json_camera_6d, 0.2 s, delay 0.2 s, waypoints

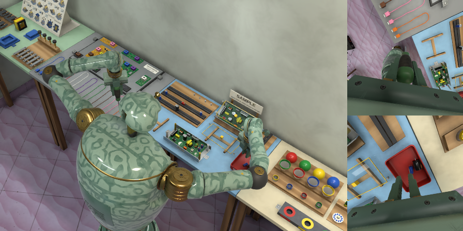R 353 187 1887, -2 66 75, 54 64 -55, 17. L -277 -114 1896, -2 67 74, 98 -14 16, 29. Base. Camera 1602, 2 -67 -75
{"right": {"position": [0.353, 0.187, 1.887], "rotation": [0.844, -0.392, 0.366, 0.536, 0.641, -0.549], "gripper": 0.017}, "left": {"position": [-0.277, -0.114, 1.896], "rotation": [-0.211, -0.727, 0.653, 0.977, -0.143, 0.157], "gripper": 0.029}, "base": [0.000, 0.000, 0.000]}

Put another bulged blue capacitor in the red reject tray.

{"right": {"position": [0.265, 0.163, 1.897], "rotation": [0.770, -0.467, 0.435, 0.637, 0.591, -0.495], "gripper": 0.017}, "left": {"position": [-0.277, -0.114, 1.896], "rotation": [-0.211, -0.727, 0.654, 0.977, -0.143, 0.157], "gripper": 0.019}, "base": [0.000, 0.000, 0.000]}
